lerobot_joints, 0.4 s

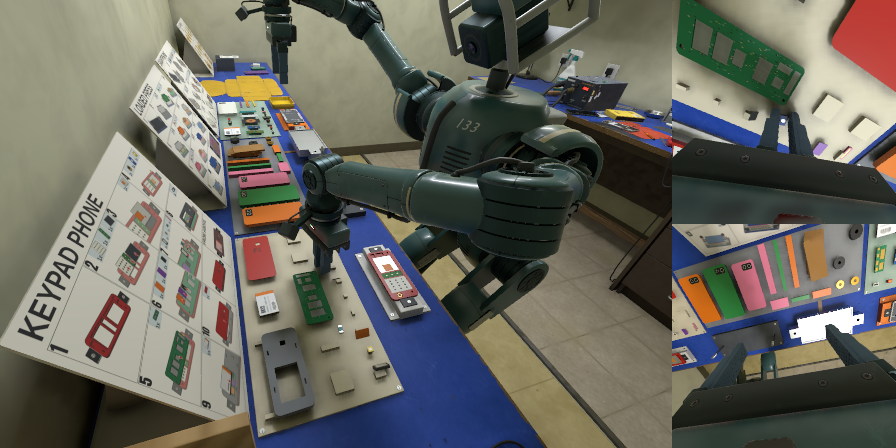R joints 152 49 -131 83 -55 105 -156, 433 -348 280, 0 0 -100, 0 -100 0, 110. L joints 109 34 -113 105 -77 75 -97, 437 126 15, -1 0 -100, 28 -96 0, 14. Torso joints 247. Base. Camera 580 596 480, -27 -76 -59, -95 30 5
{"right_j1.pos": 151.6, "right_j2.pos": 48.7, "right_j3.pos": -131.4, "right_j4.pos": 83.0, "right_j5.pos": -55.0, "right_j6.pos": 104.5, "right_j7.pos": -155.6, "right_grip.pos": 100, "left_j1.pos": 109.0, "left_j2.pos": 33.7, "left_j3.pos": -112.8, "left_j4.pos": 105.4, "left_j5.pos": -77.1, "left_j6.pos": 74.6, "left_j7.pos": -97.0, "left_grip.pos": 12, "t1.pos": 246.7, "forward.pos": 0.0, "left.pos": 0.0, "turn_left.pos": 0.0}

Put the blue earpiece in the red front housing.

{"right_j1.pos": 151.6, "right_j2.pos": 48.7, "right_j3.pos": -131.4, "right_j4.pos": 83.0, "right_j5.pos": -55.0, "right_j6.pos": 104.5, "right_j7.pos": -155.6, "right_grip.pos": 100, "left_j1.pos": 108.8, "left_j2.pos": 33.7, "left_j3.pos": -112.9, "left_j4.pos": 105.6, "left_j5.pos": -77.4, "left_j6.pos": 74.4, "left_j7.pos": -96.4, "left_grip.pos": 12, "t1.pos": 246.7, "forward.pos": 0.0, "left.pos": 0.0, "turn_left.pos": 0.0}
